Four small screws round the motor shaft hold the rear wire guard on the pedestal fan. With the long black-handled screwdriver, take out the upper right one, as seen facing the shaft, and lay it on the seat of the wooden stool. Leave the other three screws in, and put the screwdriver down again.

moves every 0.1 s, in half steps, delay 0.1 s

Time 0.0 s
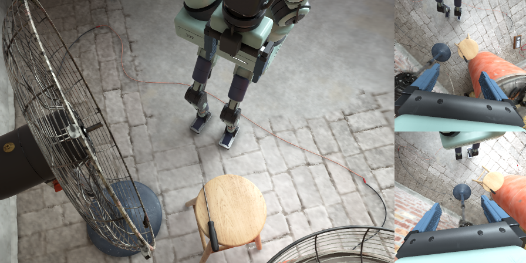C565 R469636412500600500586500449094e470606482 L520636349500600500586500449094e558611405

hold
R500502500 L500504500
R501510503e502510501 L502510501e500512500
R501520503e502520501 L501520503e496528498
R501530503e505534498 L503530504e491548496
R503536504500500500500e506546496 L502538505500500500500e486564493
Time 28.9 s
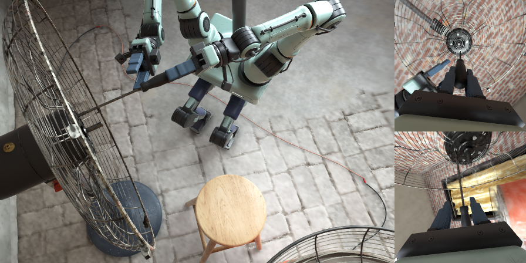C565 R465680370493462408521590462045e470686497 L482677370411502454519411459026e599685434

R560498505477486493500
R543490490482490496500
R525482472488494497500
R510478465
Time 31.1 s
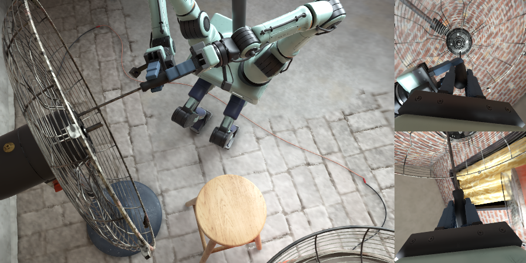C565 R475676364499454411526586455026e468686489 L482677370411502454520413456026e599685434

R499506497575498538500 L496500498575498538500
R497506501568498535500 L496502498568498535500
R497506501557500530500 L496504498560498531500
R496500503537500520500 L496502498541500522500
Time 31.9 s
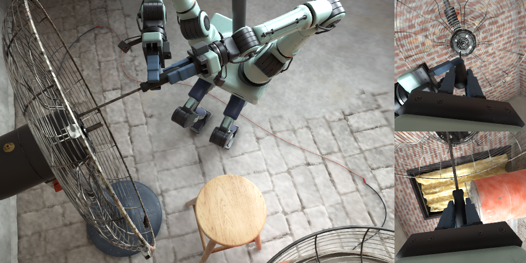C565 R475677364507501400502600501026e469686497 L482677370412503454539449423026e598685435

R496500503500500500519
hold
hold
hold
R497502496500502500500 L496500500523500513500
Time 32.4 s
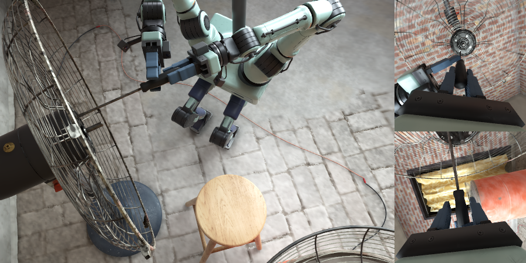C565 R475677364507501400502600501045e469686497 L483677370411502454538448423026e599685435

R493502497 L498502499560498531500
R486502491500506500500 L497502501598498550500
R478500490500508500500 L498502499617498561500
R470500483502512501500 L497500501621498563500
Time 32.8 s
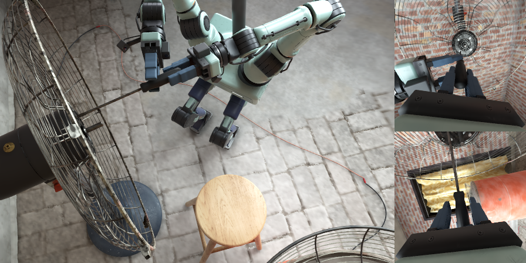C565 R473677363504501400502600501045e471685496 L482677370411502454546489412026e599685435

R460500481500516500500 L497500501622498561500
R457502479500518500500 L497498501620498560500
R455502478500518500500 L497498501620498560500
R455504478500516500500 L497498501620498560500
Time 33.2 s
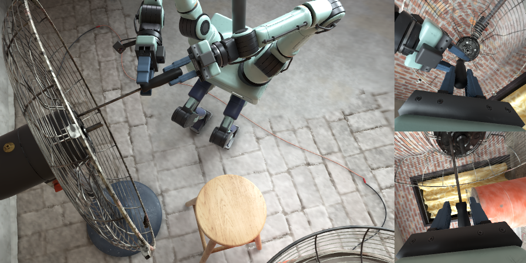C565 R467677360495501400502600501045e477683492 L482677370411502454536566434026e598684436

R457504479502516501500 L497498501620496560500
R459504480500514500500 L496498503619496562500
R460502481500512500500 L497498501619496562500
R462502482500510500500 L497498501619498562500
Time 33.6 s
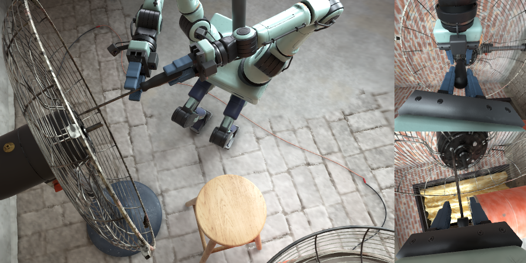C565 R459678356486501401502600501045e481682487 L482677371412502453503600499026e597684438

R463502484500508500500 L498498499619498562500
R464502483500508500500 L498496499620498560500e472490540
R464502483500508500500 L498496499620498560500
R464500483500510500500 L498496499620498560500
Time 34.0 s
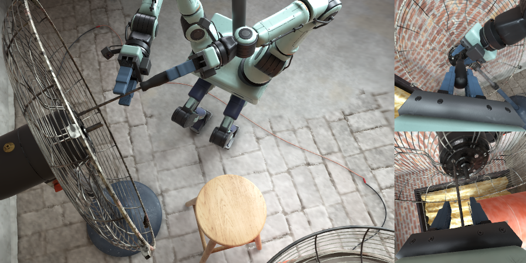C565 R453678353481501402502600501045e481683483 L482677371411502454468569565026e593682444

R464502483500510500500 L497498501620496560500
R466502483500508500500 L498498499619496562500
R466502483500508500500 L498498499620496560500e481496520
R466500483500508500500 L499498497619498562500
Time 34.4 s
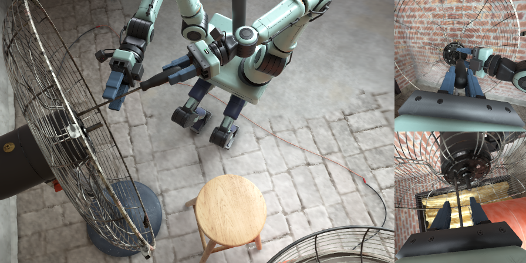C565 R447678350475501403502600501045e482683478 L482677371411502454454493588026e590682448

R470500483500508500500 L499498497620498560500
R475502488500506500500 L499500497619498562500
R482500491500504500500 L498498499620498560500e488498512
R487502494 L498500499602498551500
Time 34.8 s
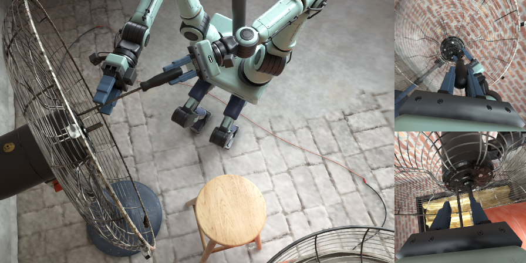C565 R442678347471501404502600501045e482684474 L483677370411502454470422555026e588681449

R495500497 L498498499562498532500
hold
L498498499507500503500
hold
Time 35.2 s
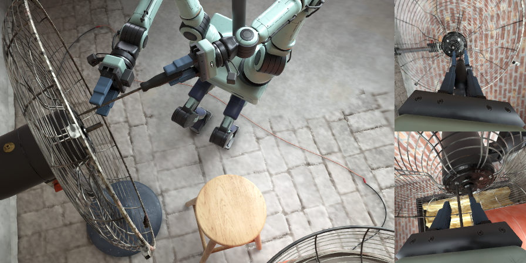C565 R441678347470501404502600501045e482684474 L483677370411502454486403522026e587681450

hold
hold
hold
hold
R498500499500500500460
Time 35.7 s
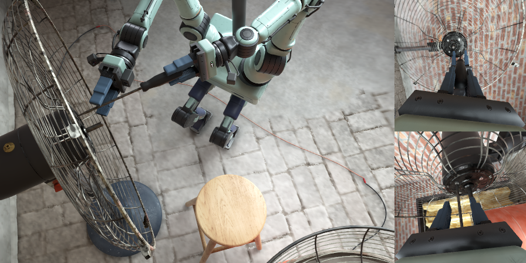C565 R441678347471501404502600501045e482684474 L483677370411502454487403521026e587681451

R498500499500500500460
R498500499500500500475
hold
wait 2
L498498499498500499512
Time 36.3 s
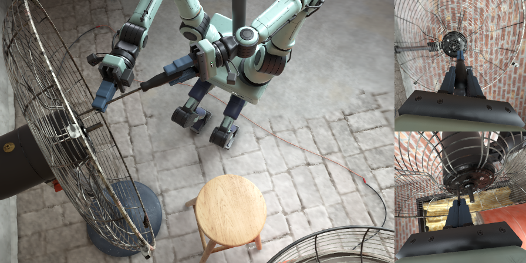C565 R441678347471501404502600500005e481684474 L483677370411503454486403521026e587681451

hold
hold
hold
L500502500478500490500
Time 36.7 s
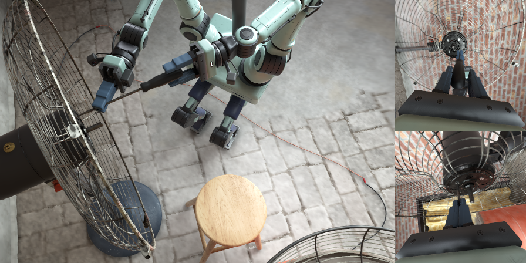C565 R441678347470501404501600500005e482684474 L482676370411503454486403521038e587681450

L502502501437502470500
L502504501398502449500
L502502501377504438500e506500496
L499502502370504433500
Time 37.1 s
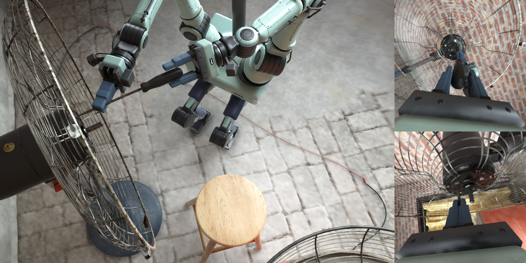C565 R441678347470501404501600500005e482684474 L483677371411502454465431564038e588681449

L500502500369504432500
L498500499368504434500
L498500499369504435500e511502487
L498500499369502435500
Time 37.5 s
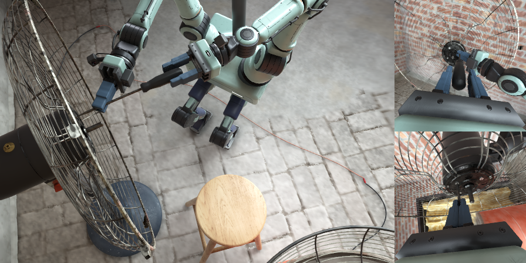C565 R441678347470501404501600500005e482684474 L483677370411502454455515588038e590681447

R500500500501500498500 L500500500369502435500
L500502500369504435500
L501502498370504433500
L500500500370504433500
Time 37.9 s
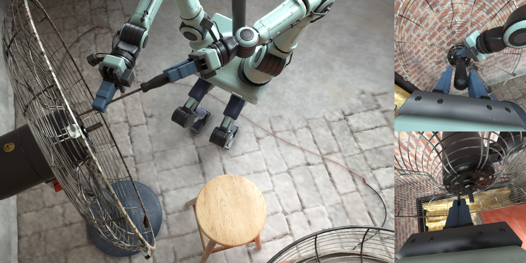C565 R441678347470501405502600501005e482684474 L483677371411502454478586546038e593682444

L500498500369502435500
L500500500369504435500
L500502500369504435500
L498500499370502433500
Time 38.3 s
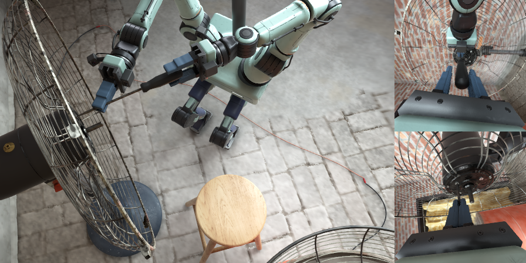C565 R441678347470501405502600501005e482684474 L483677371411502454518593469038e597684439

L498500499369502435500
L500500500369502435500
L500500500370504433500
L500500500372504434500
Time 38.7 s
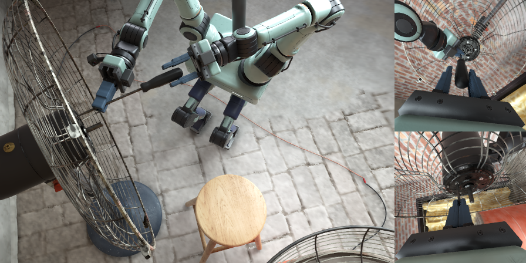C565 R441678347470501405502600501005e482684474 L483677371411502454545529416038e598684436

L500500500372504434500
L500502500371504436500
L500500500369504435500
L500500500369502435500
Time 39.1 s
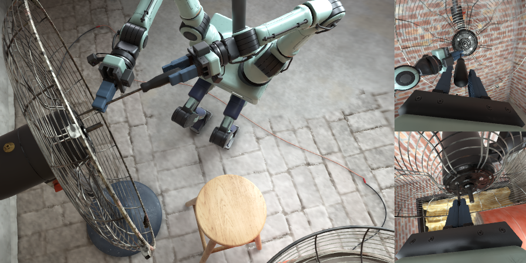C565 R441678347470501405502600501005e482684474 L482677371411502454537444426038e599685435

L500500500369502435500
L500500500371502436500
L500500500372504434500
L500500500391504445500
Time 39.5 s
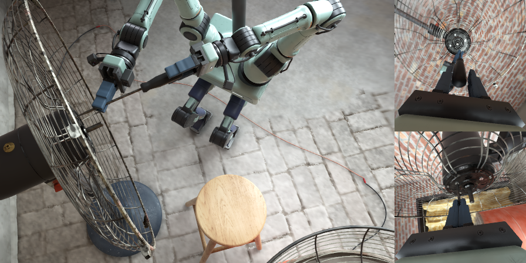C565 R441678347470501405502600501005e482684474 L482677371411502454501400492038e599685435

L501500498432502465500
hold
hold
hold
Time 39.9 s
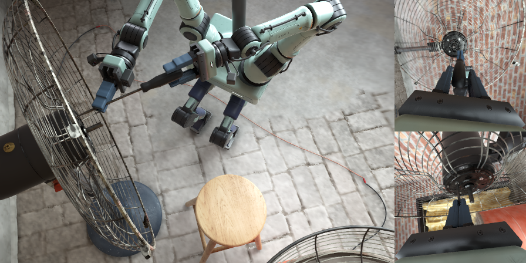C565 R441678347470501405502600501005e482684474 L482677370411503454486403522038e599685434

L499498502502500501462
L499500502507500503500
L499500502544498524500
L498498499586498546500
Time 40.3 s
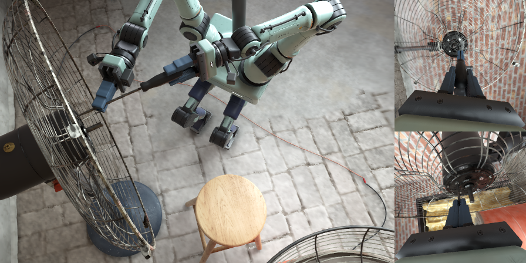C565 R441678347470501404502600501005e482684474 L482677371411503454490402515026e599685434

L498498499617496561500
L499498497628496566500
L498498499631496565500
L499500497630496567500
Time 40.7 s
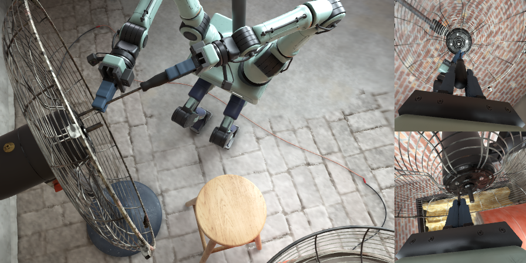C565 R441678347470502405502600501005e482684474 L482677371411502454527421445026e599685435

L498500499630496567500
L498500499630498567500
L498500499631498565500
L498500499631498565500
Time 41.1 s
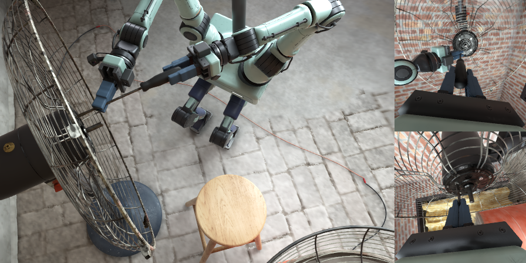C565 R441678347470502405502600501005e482684474 L483677371411502454546499411026e598684436

L498500499631498565500e491496514
L497500501631498565500
L497500501631498565500
L497500501632496566500
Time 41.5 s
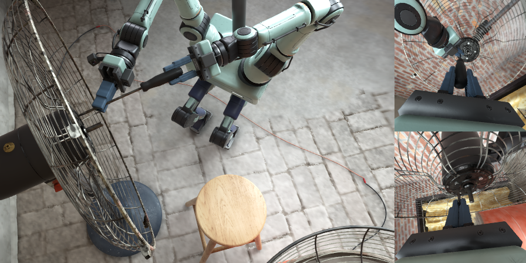C565 R441678347470502405502600501005e482684474 L483677370411502454531577445026e596684439

L497500501630498567500
L497500501630498567500
L499500502630498567500
L497498501631498565500e475492533
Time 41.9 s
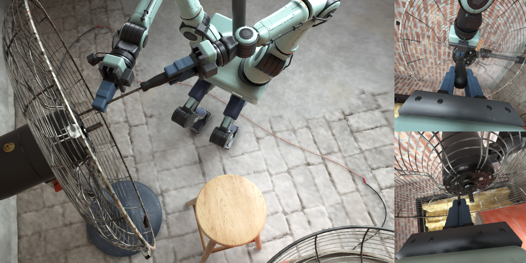C565 R441678347470502405502600501005e482684474 L483677370412502453492598519026e594682443

L497498501630498567500
L497500501630498567500e480496524
L499500502631498568500
L499498502631498568500
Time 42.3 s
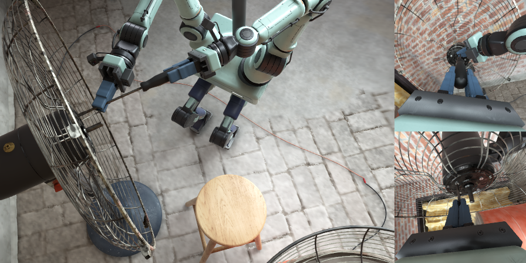C565 R441678347471501404502600501005e482684474 L483677371412502453459545580026e590682448

L497498501630498567500
L497498501630498567500e491498509
L498498499631498568500
L500496500631498568500
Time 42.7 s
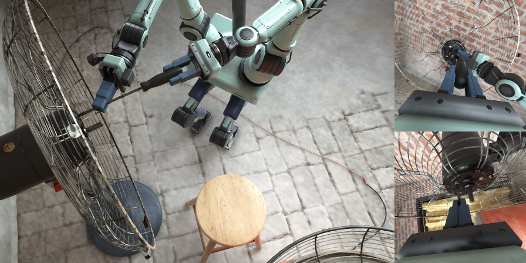C565 R441678347471502404502600501005e482684474 L483677371412503454457458580026e588681450

L500498500631498568500
L500498500622498564500e496500505
L498498499587498544500
hold
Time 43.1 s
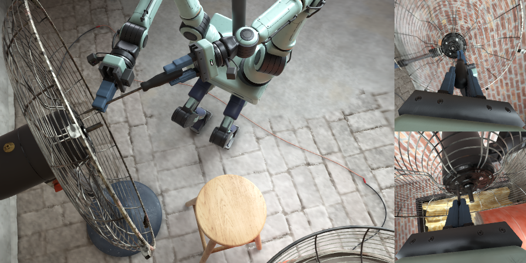C565 R441678347471502404502600501005e482684474 L483677371411503454483405527026e587681451

hold
hold
hold
L498500499499500502512
hold
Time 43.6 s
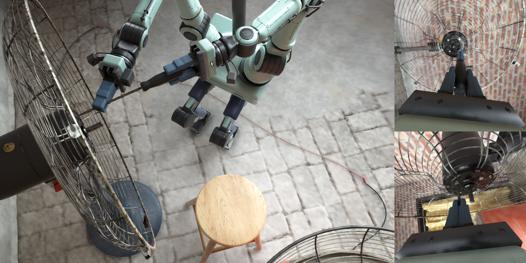C565 R441678347471502404502600501005e482684474 L483677371411503454486403521026e587681451

hold
L501500498
L501500498493500497500
L502500501456502476500
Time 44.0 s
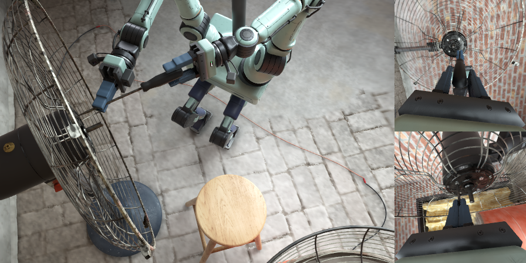C565 R441678347470501405502600501005e482684474 L482677371411502454487403522038e588681450

L502500501413502456500
L502500501383502439500
L501500498373502436500e504500497
L501500498370504433500
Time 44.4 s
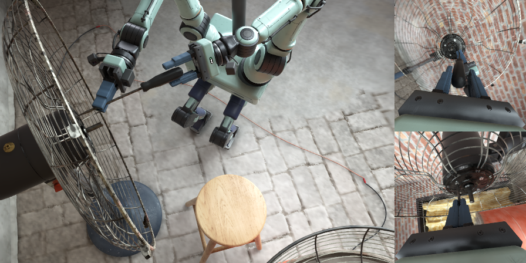C565 R441678347470501405502600501005e482684474 L483677371411502454464433565038e589681450

L499500497370504433500
L500500500369504435500e510502489
L500502500369504435500
L501502498369504435500
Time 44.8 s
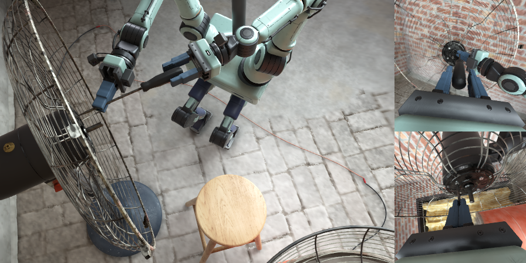C565 R441678347470501405502600501005e482684474 L483677371411502454455516588038e590682449

L498500499369504435500
L498500499369504435500
L500500500369502435500
L500500500369502432500
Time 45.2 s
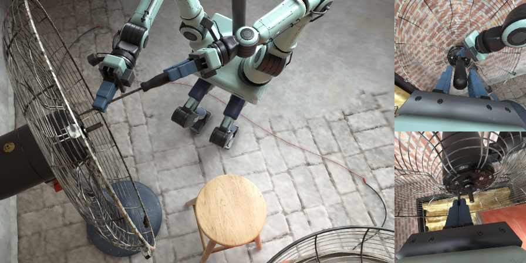C565 R441678347470501405502600501005e482684474 L483677371411502454479587544038e593682445

L500500500370502433500e515504478
L499500497370504433500
L499502497369504435500
L500500500369504435500
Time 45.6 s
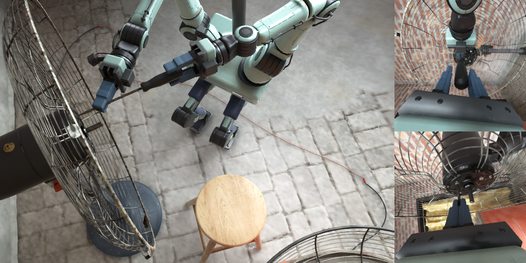C565 R441678347470501405502600501005e482684474 L483677371411503454520592467038e596683440

L500502500369504435500
L500500500369502435500
L500500500372504434500
L500500500372502434500
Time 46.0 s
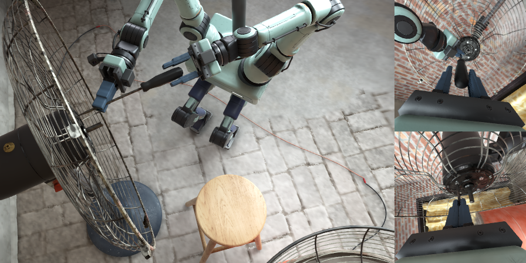C565 R441678347470501405502600501005e482684474 L483677371411502454545527415038e598684437

L498500499372504434500
L498500499369504435500
L499500497369504435500
L501500498369502435500
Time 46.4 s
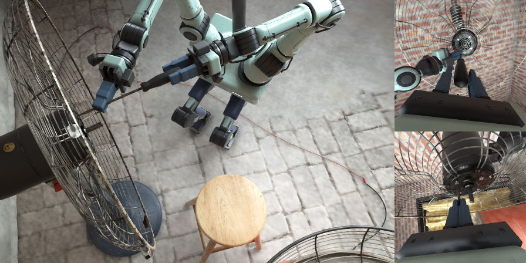C565 R441678347470501405502600501005e482684474 L483677371411502454536442427038e599685435

L500502500371502436500
L500502500371504436500
L500500500379504437500
L501500498414502456500
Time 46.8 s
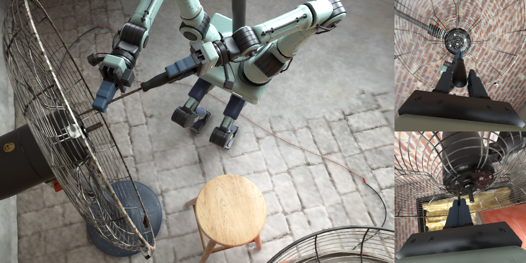C565 R441678347470501405502600501005e482684474 L483677371411502454501400494038e600685434

hold
L500500500
hold
hold
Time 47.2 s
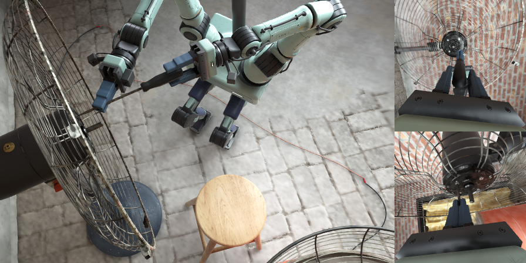C565 R441678347470501405502600501005e482684474 L483677371411502454486403522038e600685434

L499500497500500500462
L499500497507500503500
L498498499545498522500
L496500498587498544500
